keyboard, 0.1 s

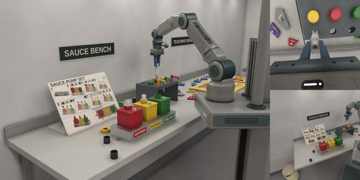R 161 296 1911, 0 100 0, -66 0 -75, 23. Base. Camera 564, 0 25 97, 100 1 0

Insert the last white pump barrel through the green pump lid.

> r21 x6
